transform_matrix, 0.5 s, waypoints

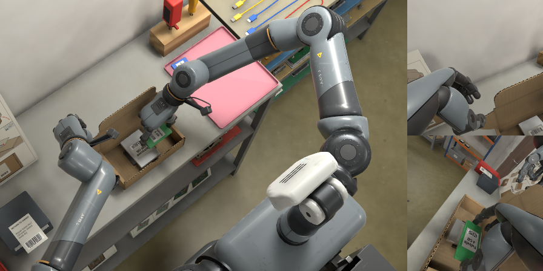R 494 -49 95, 0 -1 -100, 14 99 -1, 48, tips 17 5 123, 28 95 124, 6 45 64, -14 43 56. L 565 127 204, 0 -34 -94, -100 -1 0, 29, tips 16 -24 123, 26 -70 125, 6 -70 124, -13 -41 67. Camera 49 386 1544, 22 -33 -92, -66 -74 11
right matrix: -0.990 0.140 -0.002 0.494 0.140 0.990 -0.010 -0.049 0.001 -0.010 -1.000 0.095; gripper: 0.048; thumb: 0.017 0.005 0.123; index: 0.028 0.095 0.124; middle: 0.006 0.045 0.064; ring: -0.014 0.043 0.056
left matrix: 0.009 -1.000 0.002 0.565 -0.940 -0.009 -0.342 0.127 0.342 0.002 -0.940 0.204; gripper: 0.029; thumb: 0.016 -0.024 0.123; index: 0.026 -0.070 0.125; middle: 0.006 -0.070 0.124; ring: -0.013 -0.041 0.067

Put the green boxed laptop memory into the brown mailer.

right matrix: -0.993 0.114 0.004 0.506 0.114 0.993 -0.004 -0.002 -0.005 -0.004 -1.000 0.047; gripper: 0.033; thumb: 0.019 0.025 0.121; index: 0.026 0.071 0.124; ring: -0.013 0.042 0.057
left matrix: 0.009 -1.000 0.001 0.565 -0.939 -0.009 -0.343 0.127 0.343 0.002 -0.939 0.204; gripper: 0.030; thumb: 0.016 -0.024 0.124
